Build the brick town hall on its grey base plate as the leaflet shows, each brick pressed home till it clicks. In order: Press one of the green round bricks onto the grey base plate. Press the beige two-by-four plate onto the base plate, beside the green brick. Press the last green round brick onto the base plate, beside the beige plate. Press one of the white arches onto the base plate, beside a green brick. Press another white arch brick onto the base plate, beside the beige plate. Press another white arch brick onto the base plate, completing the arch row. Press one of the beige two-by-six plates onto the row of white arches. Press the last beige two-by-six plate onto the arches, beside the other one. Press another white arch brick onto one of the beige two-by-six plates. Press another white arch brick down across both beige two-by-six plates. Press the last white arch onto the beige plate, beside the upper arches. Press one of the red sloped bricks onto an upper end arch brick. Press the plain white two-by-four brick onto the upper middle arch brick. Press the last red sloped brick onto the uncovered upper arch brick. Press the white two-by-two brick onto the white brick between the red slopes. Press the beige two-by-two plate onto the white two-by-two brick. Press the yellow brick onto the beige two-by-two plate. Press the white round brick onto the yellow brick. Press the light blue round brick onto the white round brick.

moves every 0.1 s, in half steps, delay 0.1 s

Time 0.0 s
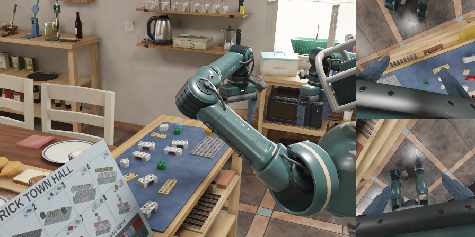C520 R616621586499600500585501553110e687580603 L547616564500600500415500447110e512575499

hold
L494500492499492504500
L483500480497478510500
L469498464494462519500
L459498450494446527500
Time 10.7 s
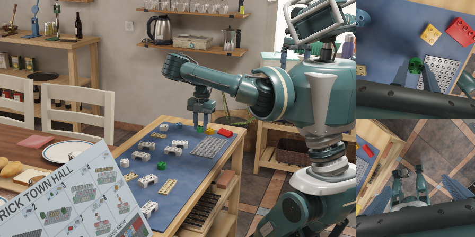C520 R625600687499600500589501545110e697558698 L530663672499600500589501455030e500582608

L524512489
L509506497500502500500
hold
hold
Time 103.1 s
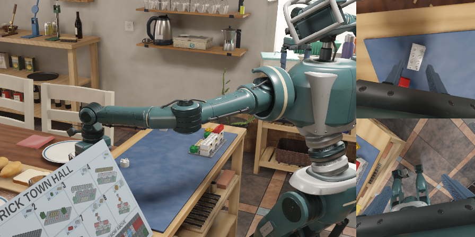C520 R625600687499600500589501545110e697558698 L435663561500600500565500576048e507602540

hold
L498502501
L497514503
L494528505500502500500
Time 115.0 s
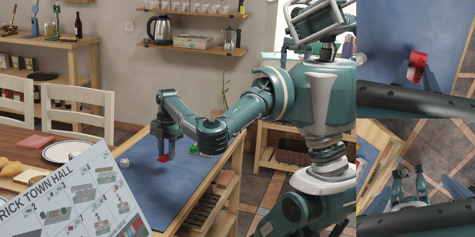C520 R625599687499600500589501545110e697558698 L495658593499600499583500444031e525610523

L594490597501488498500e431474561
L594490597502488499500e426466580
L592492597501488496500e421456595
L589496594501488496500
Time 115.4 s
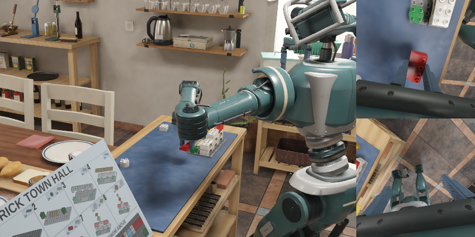C520 R625600687499600500589501545110e697558698 L513656613499600499588501452031e511605535

L586500589501488498500
L571506569501490498500
L550508549501492498500
L525508526
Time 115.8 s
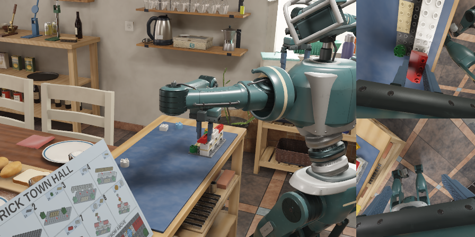C520 R625600687499600500589501545110e697558698 L529656629499600499591500459031e498595559

hold
hold
hold
hold
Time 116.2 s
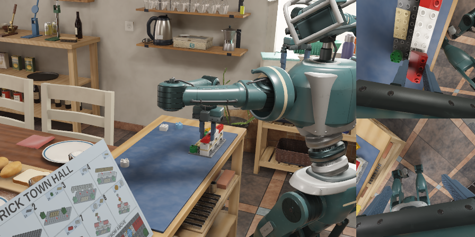C520 R625599687499600500589501545110e697558698 L531657631500600500592500460031e497594565

L498504508
L497508516
L498510514
L500510506
L502506501
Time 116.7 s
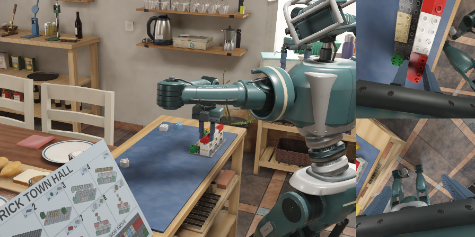C520 R625600687499600500589501545110e697558698 L531658633500600500592500460031e496593567

L504504499
L506502500
L507502498
L502504499
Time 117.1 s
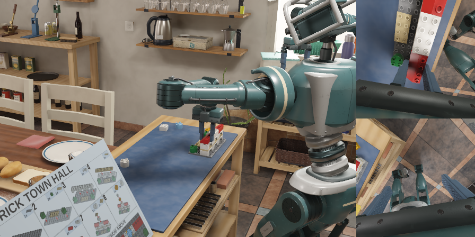C520 R625600687499600500589501545110e697558698 L531659633499600499592500460031e496593568

L498504501
L498508499
L496512499
L497516497
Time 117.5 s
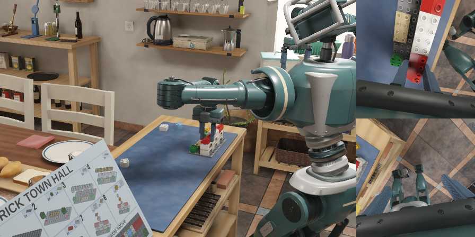C520 R625599687499600500589501545110e697558698 L531659633500600500592500460031e496594568

L497520497
L495524494
L495526494
L495526494
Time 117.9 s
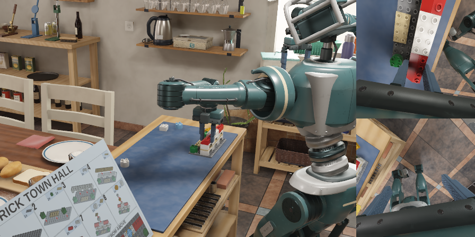C520 R625600686499600500589501545110e697558698 L531660633500600501592500460031e496594567

L495528494
hold
hold
L497514497
L498502501498502499510
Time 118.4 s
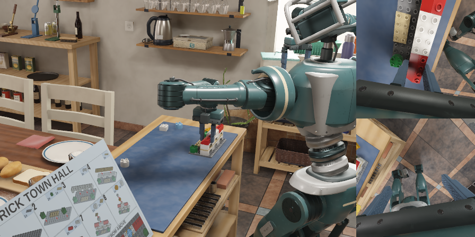C520 R625600686499600500589501545110e697558698 L531660633500600501592501460031e496594567

L498500501498502499507
hold
hold
L500494500
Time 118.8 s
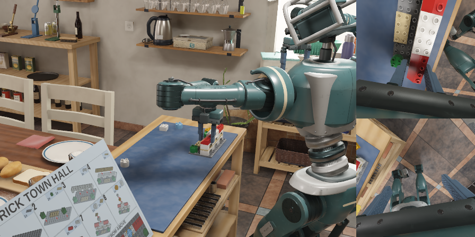C520 R624600687499600500589501545110e697558698 L531660633500600500591500460038e496594568

L500470500
L496448507500498500505e502482501
L474458536e497478522
L450482568500496500510e495476551
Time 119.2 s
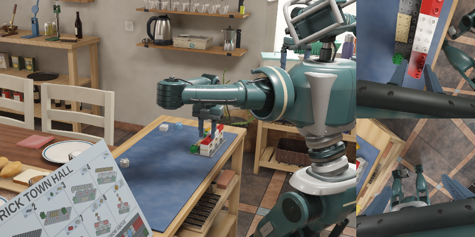C520 R624599687499600500589501545110e697558698 L531654634500600500592500460038e496592567

L431502596500494500500
L423510610500492500500
L419516616500492500500
L419520617501492502500
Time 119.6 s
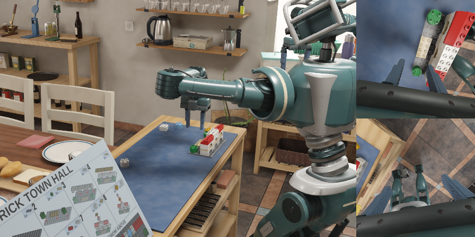C520 R625599687499600500589501545110e697558698 L518653652501600499593499464048e495588581

L417522617501494502500e513494602
L419524616501494502500
L420524612501492502500
L424528607
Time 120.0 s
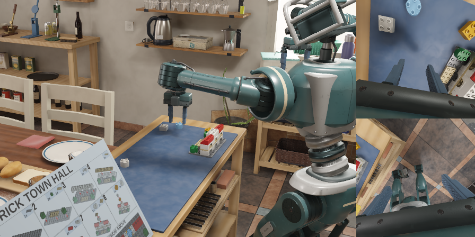C520 R625599687499600500589501545110e697558698 L501657676500600499595499468048e497588602

L439528586502496501500
L456528562501496502500
L476518532
L492508512
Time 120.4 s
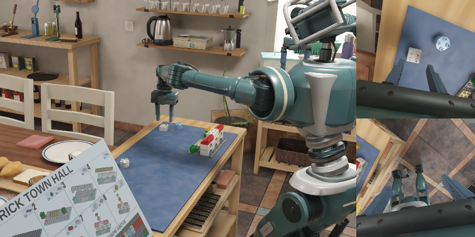C520 R625600687499600500589501545110e697558698 L489662694501600499596499472048e505594622

L498502501502500501500
hold
hold
L504514499
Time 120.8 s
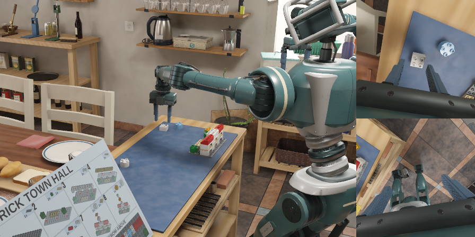C520 R625599687499600500589501545110e697558698 L488663695500600500596500472048e506594623

L509526498
L507534498
L502530499500500500497
L500522500
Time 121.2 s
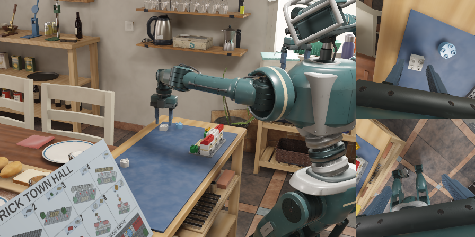C520 R625600687499600500589501545110e697558698 L489667695500600500596500472048e505596623

L500514500500500500460
L500506500500500500460
L500502500500500500464
hold
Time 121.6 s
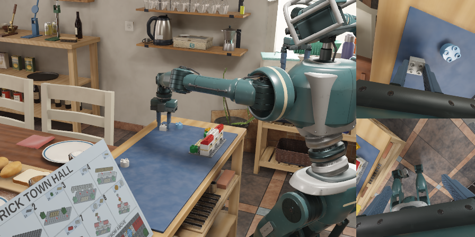C520 R625600687499600500589501545110e697558698 L489671695500600500596500472031e506598624

L500496500
L500478500
L506458495
L526452475
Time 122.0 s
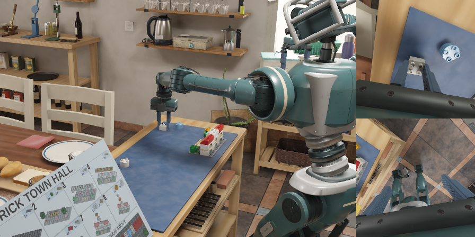C520 R625600687499600500589501545110e697558698 L489669695500600500596500472030e506597624

L550456450500504500500
L571460430500506500500e467458421
L588462418499506498500
L594464411499506498500
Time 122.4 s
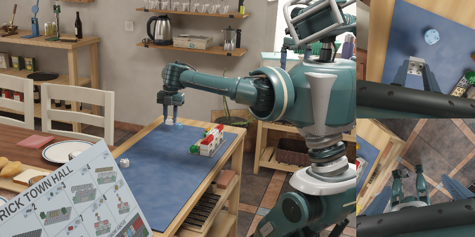C520 R624600687499600500589501545110e697558698 L498660686499600501595501470030e500590612

L595468407499508498500
L595470407499508498500
L596472410499506498500
L594476411498506499500e495490453
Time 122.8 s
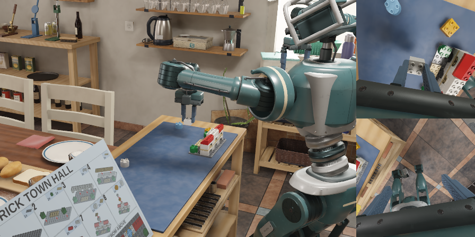C520 R625600687499600500589501545110e697558698 L517653668499600501594501465030e496586596

L589484414498508499500e498490460
L571496430e498496472
L549506450497504497500e499500483
L524506476e500500494
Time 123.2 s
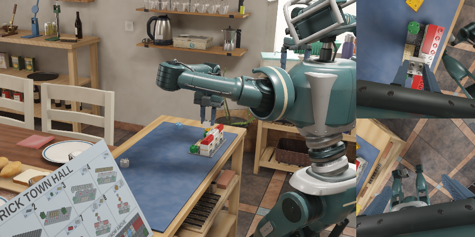C520 R625600687499600500589501545110e697558698 L534649651499600501592501461030e495585587

L509502492e500502500
hold
hold
L501508502
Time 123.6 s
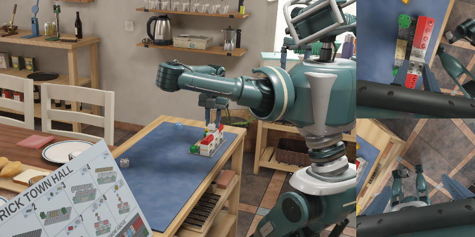C520 R625599687499600500589501545110e697558698 L538650648500600500592500460030e495585586

L501512502
L501512502
L500508500
L501506502
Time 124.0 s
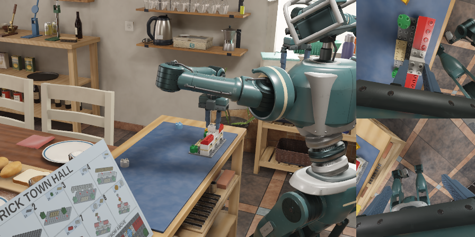C520 R625600687499600500589501545110e697558698 L538652648500600500592500460030e495585587

hold
L498502501
L496502499
L497502497
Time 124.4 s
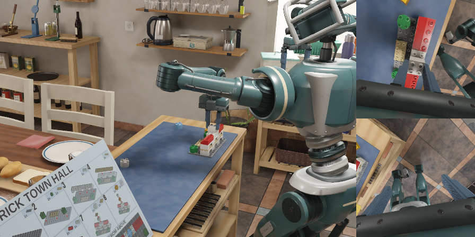C520 R625600687499600500589501545110e697558698 L538652648500600499592500460030e495585588

L500504494
L504502495
L507504498
L504504501
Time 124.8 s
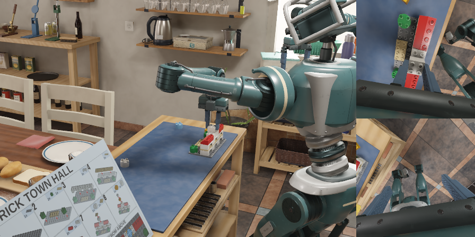C520 R625600687499600500589501545110e697558698 L538652648500600500592500460030e495586587

L499502502500500500500
L499508502
L498514499
L499518498
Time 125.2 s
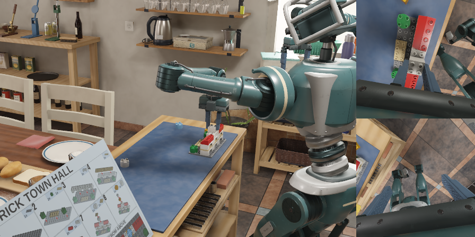C520 R625599686499600500589501545110e697558698 L538653648500600500592500460030e495586587

L497520497
L497520497
hold
hold
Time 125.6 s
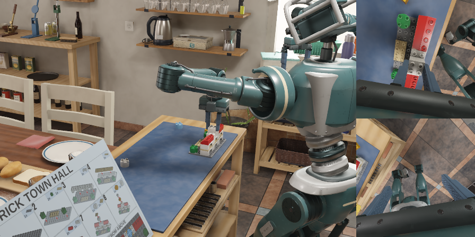C520 R625600686499600500589501545110e697558698 L538653648499600500592501460030e495586587

L498510499
L499502502500500500510
L499500502500500500508
hold
hold
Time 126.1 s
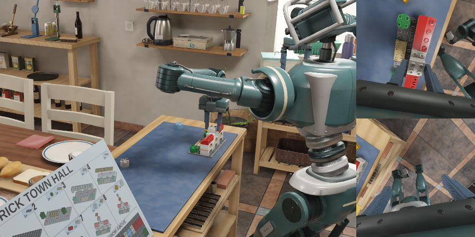C520 R624600687499600500589501545110e697558698 L538654648499600500592501460040e495586587

L500494500
L500476500
L495460496500500500504
L476464468500504500500
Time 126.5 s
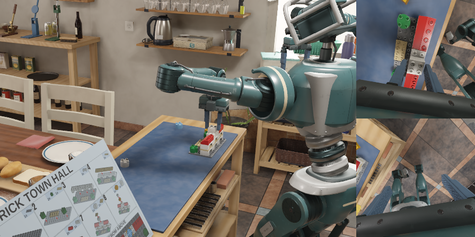C520 R624599687499600500589501545110e697558698 L538652648500600500592500460038e495586587

L453482434500508500506
L434498407500510500500
L424506393500510500500
L421510388500510500500
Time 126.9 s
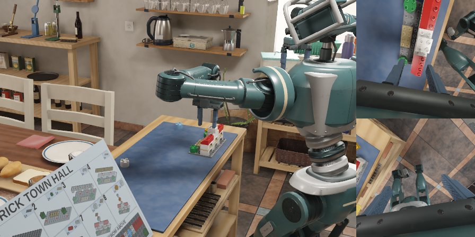C520 R624599687499600500589501545110e697558698 L529647636500600500590500456048e496590568

L421514386500510500500e571578356
L420516386498512501500
L419518388498512501500
L420518386498512501500
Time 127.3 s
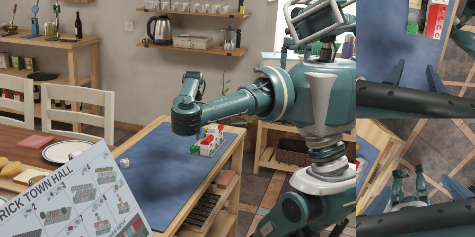C520 R625600687499600500589501545110e697558698 L513649613500600501586500450048e510606538

L420518386498510501500e585506419
L418516385498510501500e577490433
L416514385498512501500e562492454
L416516385499512502500e552502468
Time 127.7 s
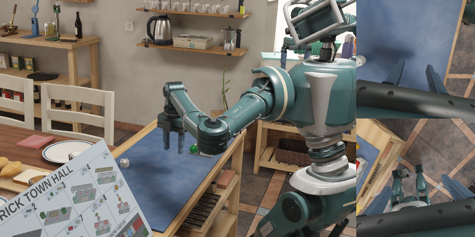C520 R625599687499600500589501545110e697558698 L497653589501600500582500443048e527610521

L416518385499510502500e541500475
L418518385498510501500e526498485
L418518385498512501500e512498493
L417520387498512501500e500498500
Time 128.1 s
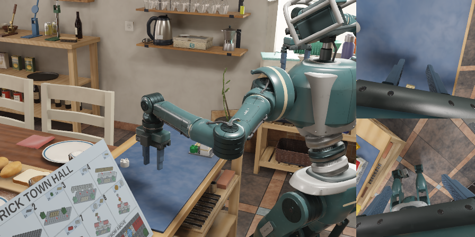C520 R625600687499600500589501545110e697558698 L480656565501600501578500437048e536610516

L422524393499510504500e491494503
L438524414499508504500e486496506
L455520441498506501500e488498507
L475512472
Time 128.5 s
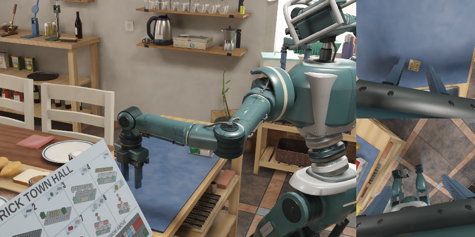C520 R625600687499600500589501545110e697558698 L466661544500600501573500431048e535609516

L490506491
hold
hold
L499518502
